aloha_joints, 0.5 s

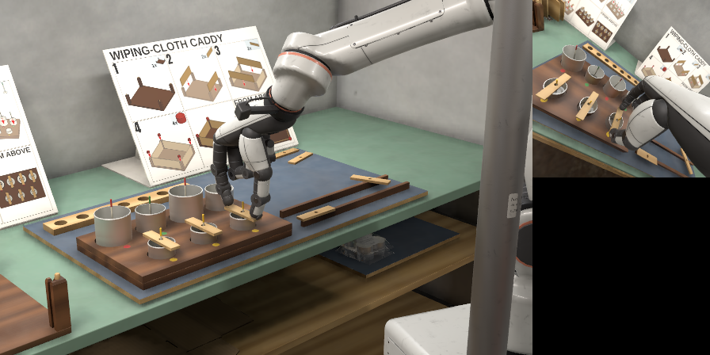R joints -54 -13 126 -44 46 42, 386 353 880, 0 0 -100, 94 34 0, 32, tips 21 33 176, 22 109 178, 9 63 92, -14 60 82, -31 59 74. Torso joints 322. Base. Camera -908 773 1413, 89 -32 -34, -34 -94 -1
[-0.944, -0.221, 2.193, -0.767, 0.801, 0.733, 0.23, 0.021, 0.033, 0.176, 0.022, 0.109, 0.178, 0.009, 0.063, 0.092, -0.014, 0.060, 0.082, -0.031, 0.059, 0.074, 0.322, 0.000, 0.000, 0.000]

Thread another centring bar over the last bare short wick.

[-0.945, -0.220, 2.194, -0.769, 0.800, 0.736, 0.39, 0.021, 0.014, 0.176, 0.021, 0.118, 0.178, 0.009, 0.062, 0.106, -0.014, 0.058, 0.089, -0.029, 0.056, 0.083, 0.322, 0.000, 0.000, 0.000]
